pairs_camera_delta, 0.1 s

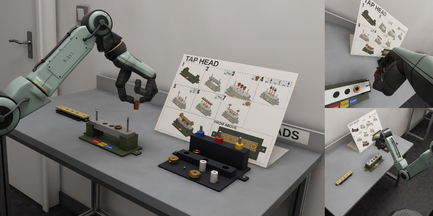R -75 -13 1072, -6 95 29, 97 -1 23, 7, tips 22 37 129, 24 72 132, 8 54 76, -13 51 68. Camera 453, 6 -95 -29

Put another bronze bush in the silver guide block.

position x=-34 y=+2 z=+15 rotation rx=+0.7 ry=-8.6 rz=-2.0 grip=-7 thumb thumb_x=+1 thumb_y=+12 thumb_z=-5 index index_x=+2 index_y=-10 index_z=-5 middle middle_x=+0 middle_y=+0 middle_z=+0 ring ring_x=+0 ring_y=+0 ring_z=+0
